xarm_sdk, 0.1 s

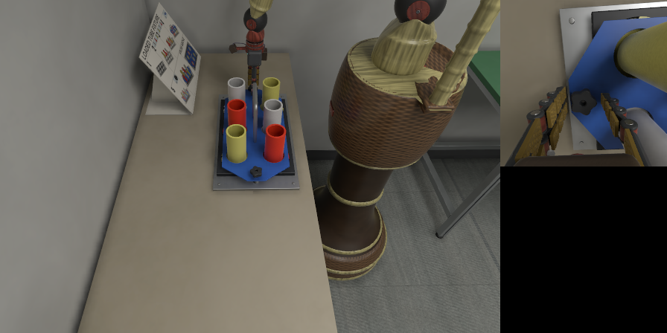R 481 -191 78, 1 -1 -100, 0 100 -1, 54. Base. Camera 507 909 895, -1 -64 -77, -100 1 1
arm.set_servo_cartesian([481.0, -191.0, 77.8, -179.5, 0.6, 179.8])
arm.set_gripper_position(347)
base.move(0.0, 0.0, 0.0)

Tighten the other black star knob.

arm.set_servo_cartesian([480.3, -191.9, 78.1, -179.6, 0.5, 206.3])
